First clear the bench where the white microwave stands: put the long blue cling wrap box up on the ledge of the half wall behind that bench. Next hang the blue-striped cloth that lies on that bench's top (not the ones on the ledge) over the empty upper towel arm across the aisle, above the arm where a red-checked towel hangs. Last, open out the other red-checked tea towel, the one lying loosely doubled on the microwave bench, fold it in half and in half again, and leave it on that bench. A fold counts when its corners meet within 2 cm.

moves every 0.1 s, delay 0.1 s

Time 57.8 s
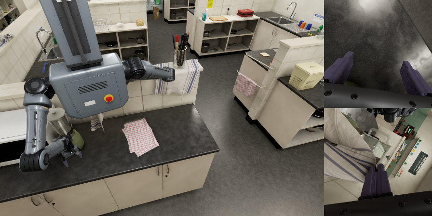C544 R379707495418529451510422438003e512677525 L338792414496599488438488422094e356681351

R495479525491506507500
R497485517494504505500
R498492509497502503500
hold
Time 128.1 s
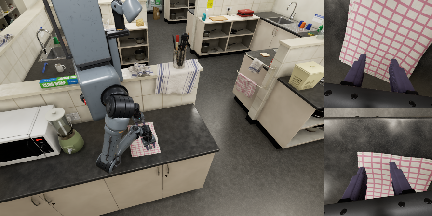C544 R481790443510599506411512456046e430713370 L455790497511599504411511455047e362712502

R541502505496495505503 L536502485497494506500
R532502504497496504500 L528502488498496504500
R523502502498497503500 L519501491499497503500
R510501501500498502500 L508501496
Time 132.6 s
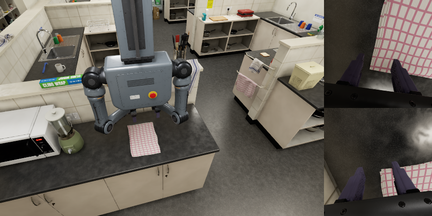C544 R486791533500600500528500404054e530718458 L436791519500600500528500404055e404718436

hold
hold
R489509494499501500500 L492510496499501500500
R478519488498501499500 L484520492498501499500
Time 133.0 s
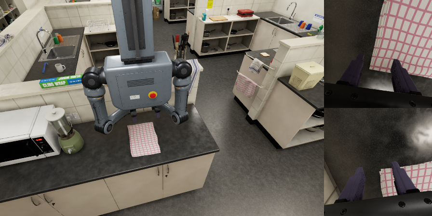C544 R485793532500600500527500404054e529718458 L435793518500600500527500404055e405718435

R470525485498501499500 L479525489498501499500
R471526485498502499500 L480526490498502499500
R476523488 L483523492498502500500
R484519492499501500500 L489520495
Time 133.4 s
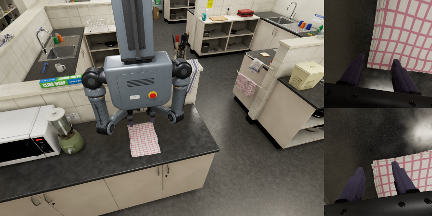C544 R473804526501600497525496403054e521718461 L426804514501600496525496403055e408718433

R492517496 L495518498
R496516498 L497516499500500500500
R499516499 L499515499
R500514500 L500513500
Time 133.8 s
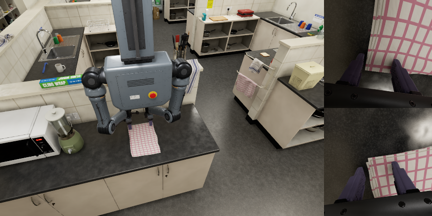C544 R470811524501600496524496403054e516718462 L424811513501600496524496403055e410718434

R501508500 L500508501
hold
hold
R501504500500500500490 L500504500499500500489
hold
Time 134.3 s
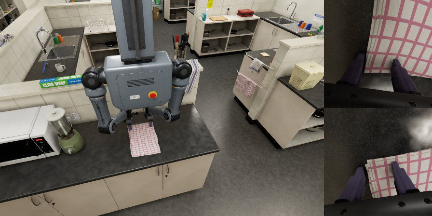C544 R470812524501600496524496403054e516717462 L424812513501600496525496403054e410718435

hold
L501504499
R502504499500500500497
hold
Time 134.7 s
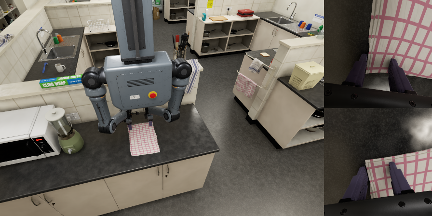C544 R470812525501600495524495403042e515718462 L424812514501600496525496403044e410718435

R502504499501500500490 L501504498500500500490
R502504498500500500500 L501504496
R503504493499500500490 L502504493499500500490
R504504491499500499490 L502504491498500500490
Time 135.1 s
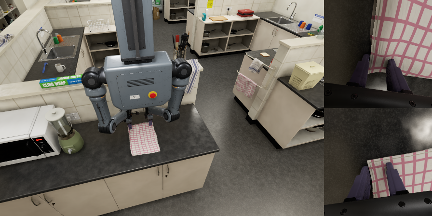C544 R470812525501600495524495403026e515718462 L425812513501600496525496403028e411718435

R505504489499500499490 L502504489498500500490
R505504489497500499490 L502504488497500500490
R505505488496499499490 L503504489497500499491
R505505490497499499490 L502504489497500500491
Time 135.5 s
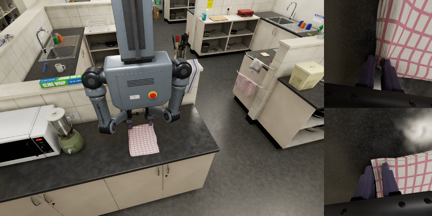C544 R471812522501600492524492403015e516717461 L426812510503600493525492403011e411718434

R506507487498500499492e499499495 L502504489498500500495
R506506488499500499492e499499494 L501504489
R506506489500500499492 L501504489
hold
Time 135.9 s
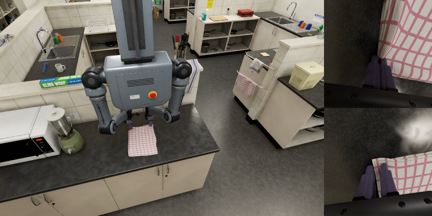C544 R471812520501600491525491404015e516717460 L427812508503600492525491403004e412718433

hold
R504507494499500499493
R504507494499500499494
R504507494500500499494
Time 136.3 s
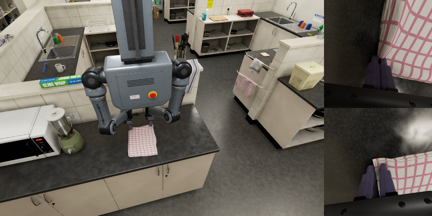C544 R472811520502600491524490403013e516717459 L427812508503600492525491403004e412717432

hold
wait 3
R503507495 L499503496
R502506496
R502505498 L500502498
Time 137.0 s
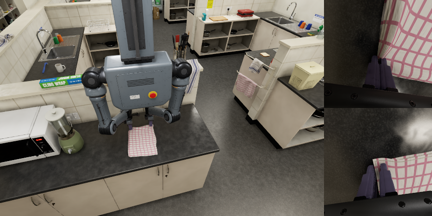C544 R472811520502600491524491403012e516717460 L427812508503600492525491404004e412718432

R501504498 L500501498
R501504498
L499501498
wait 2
R501503498 L499501499499500501506
L499500499499500501514
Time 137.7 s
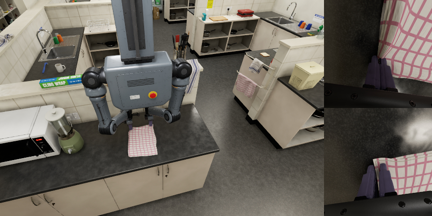C544 R472811520503600491524490403012e516717460 L427812508503600491525491404004e412718432

R501502498
L499500499500500500522
R501501498500500500495 L499500500
L499499501501500500518
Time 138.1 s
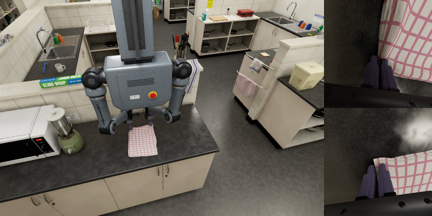C544 R472811520503600491524490403010e517717460 L427812508503600491525490404022e412718433

R501500498 L500494503502500501500
R500499498 L499490503503500501507
R500499499 L498489504504500501500
R500500499 L498488505505500501504
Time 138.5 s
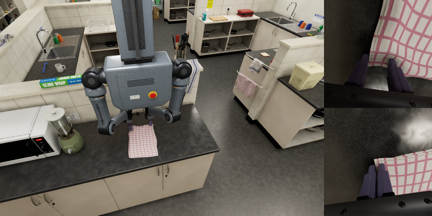C544 R472809519503600490524490403006e517717460 L426809509502600494525494403040e410717431

R501500500 L499490504504500501500
R501500500 L499493502503500501500
R500500500500500500490 L500496502e493500498
hold
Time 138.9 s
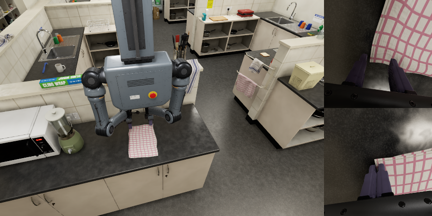C544 R472809519502600490524490404005e518717459 L426805510500600499525499403044e408717429

hold
hold
hold
hold
